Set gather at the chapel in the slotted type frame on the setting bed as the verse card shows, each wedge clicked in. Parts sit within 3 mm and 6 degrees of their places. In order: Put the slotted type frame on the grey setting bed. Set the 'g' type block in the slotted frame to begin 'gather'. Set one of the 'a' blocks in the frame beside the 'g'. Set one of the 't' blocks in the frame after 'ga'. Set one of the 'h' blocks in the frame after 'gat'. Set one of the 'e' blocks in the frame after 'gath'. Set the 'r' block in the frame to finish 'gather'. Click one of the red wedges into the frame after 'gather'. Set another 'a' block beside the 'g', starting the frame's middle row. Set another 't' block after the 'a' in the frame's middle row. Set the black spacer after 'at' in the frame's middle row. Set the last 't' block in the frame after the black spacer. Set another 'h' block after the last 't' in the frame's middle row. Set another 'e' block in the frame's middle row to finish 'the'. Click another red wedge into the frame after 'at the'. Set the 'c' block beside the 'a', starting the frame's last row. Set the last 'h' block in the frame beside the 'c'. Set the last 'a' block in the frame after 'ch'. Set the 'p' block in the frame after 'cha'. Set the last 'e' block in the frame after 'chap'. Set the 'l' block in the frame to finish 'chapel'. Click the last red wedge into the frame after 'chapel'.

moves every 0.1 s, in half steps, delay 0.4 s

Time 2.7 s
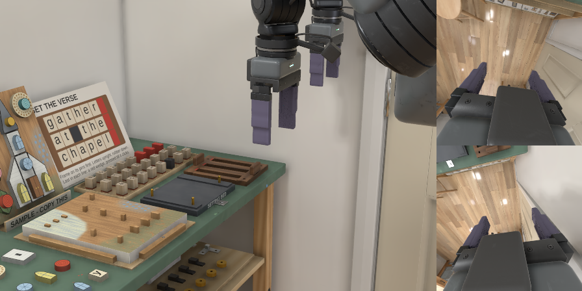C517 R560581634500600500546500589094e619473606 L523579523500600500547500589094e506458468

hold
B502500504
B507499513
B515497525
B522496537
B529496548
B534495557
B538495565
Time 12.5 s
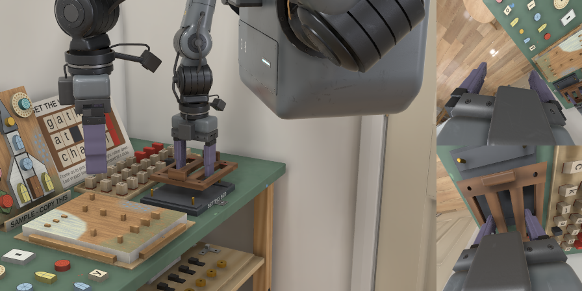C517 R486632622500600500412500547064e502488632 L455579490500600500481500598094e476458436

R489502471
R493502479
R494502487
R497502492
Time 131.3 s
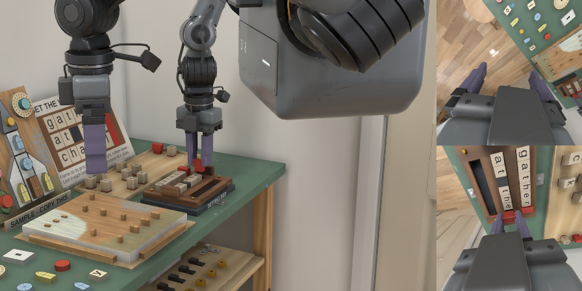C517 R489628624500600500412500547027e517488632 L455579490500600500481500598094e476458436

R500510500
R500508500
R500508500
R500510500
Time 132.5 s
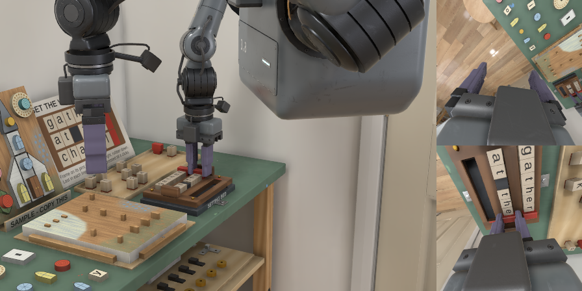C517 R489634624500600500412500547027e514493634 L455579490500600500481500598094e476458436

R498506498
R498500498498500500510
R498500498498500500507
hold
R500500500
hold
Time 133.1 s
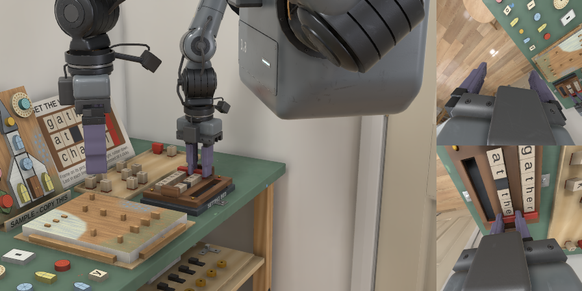C517 R489634624500600500412500547027e514493634 L455580490500600500481500598094e476458436

hold
hold
hold
hold
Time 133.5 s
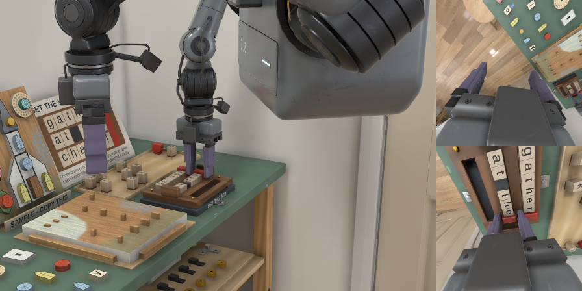C517 R489634624500600500412500547033e514493634 L455579490500600500481500598094e476458436

R500488500500500500496
R500476500
R500470500
R498474500
R486484500
R470496500
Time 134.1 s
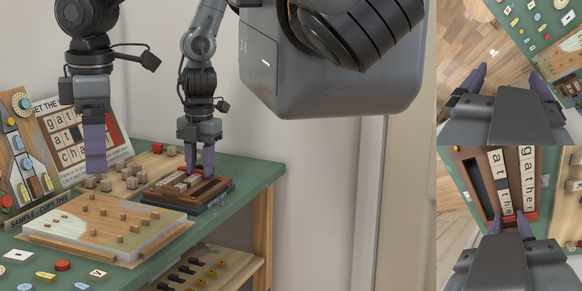C517 R489633624500600499412500547034e514492634 L455579490500600500481500598094e476458436

R444500501
R421500499
R405500499
R397502500
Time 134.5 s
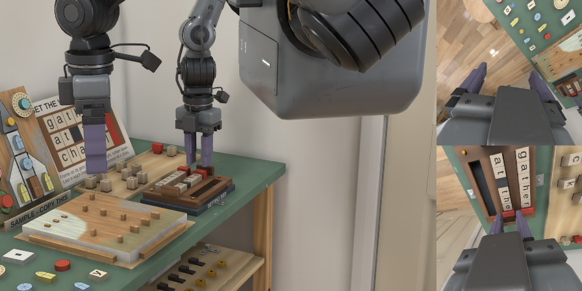C517 R488628624500600499412500547030e516488632 L455579490500600500481500598094e476458436

R401502500500502500500
R413502500
R437508499
R462514498
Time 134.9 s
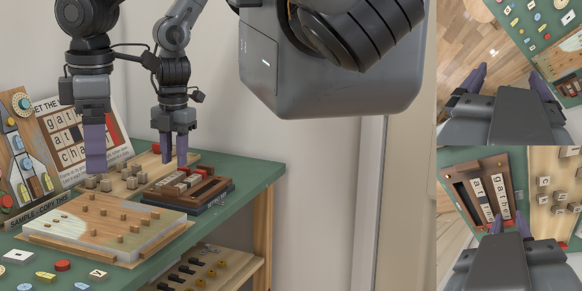C517 R471627624500600499412500547030e511495634 L455579490500600500481500598094e476458436

R484520500502500500500
R496520500
R500514500
R500508500
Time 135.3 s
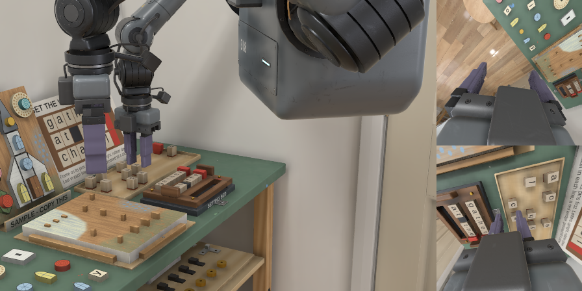C517 R453628624500600499412500547030e503505636 L455579490500600500481500598094e476458436

hold
hold
hold
R500506500500502500500
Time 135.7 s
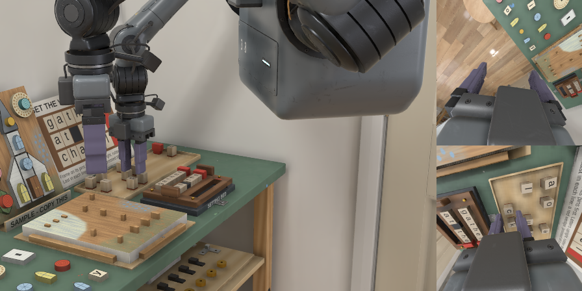C517 R451632624500600500412500547030e501509636 L455579490500600500481500598094e476458436

R502514500500504500500
R502518500
R500518502500502500500
R500514502
R500510500
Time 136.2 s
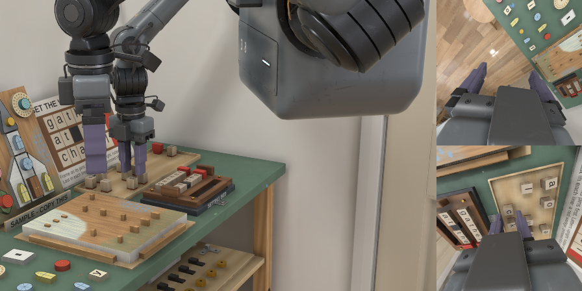C517 R450633624500600500412500548030e500509636 L455579490500600500481500598094e476458436

hold
hold
R500500500500500500470
hold
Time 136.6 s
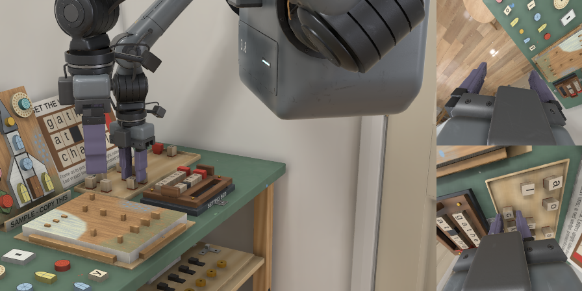C517 R451637624500600500413500550030e499511636 L455579490500600500481500598094e476458436

hold
hold
hold
hold
hold
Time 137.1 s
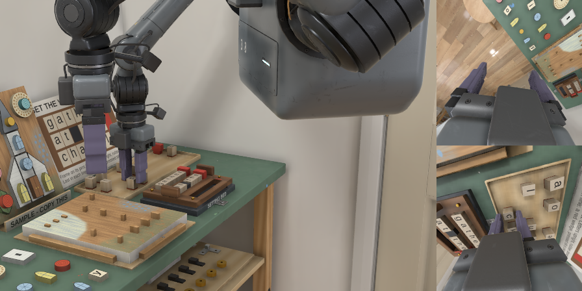C517 R451638624500600500413500550026e499512636 L455579490500600500481500598094e476458436

hold
R500486500
R500470500
R500454500
R502444500e526470501
R513450492
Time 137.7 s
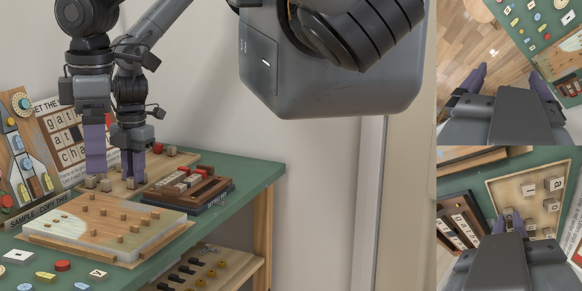C517 R451637624500600500413500550019e499512636 L455579490500600500481500598094e476458436

R528464481
R554482465500498498500
R579494450
R594500441500498500500
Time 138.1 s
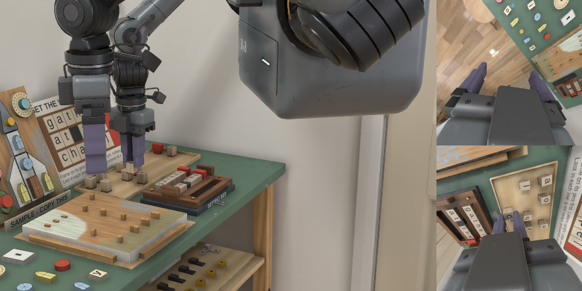C517 R451627624500600500413500550019e503506636 L455579490500600500481500598094e476458436

R601500436498496500500
R597500438498496500500
R586502446
R562510461e510498499
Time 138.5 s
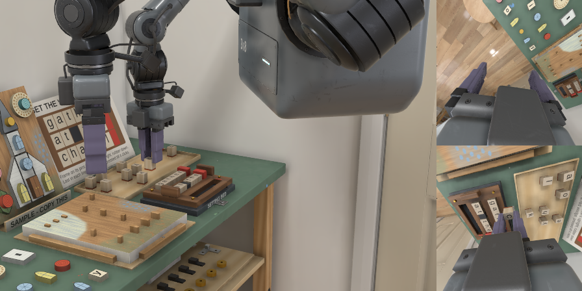C517 R465623615501600500413500549019e509499635 L455579490500600500481500598094e476458436

R538520477500498500500
R517526490
R505526495
R500520500
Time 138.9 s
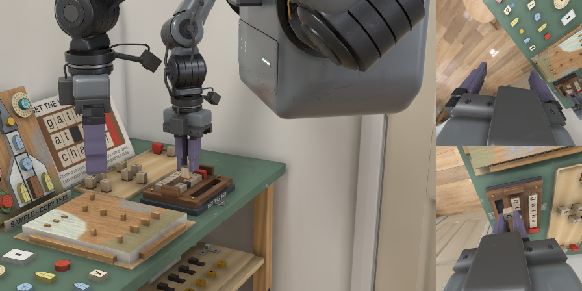C517 R485623602500600500412500547019e514491633 L455579490500600500481500598094e476458436

R500510500
hold
hold
hold
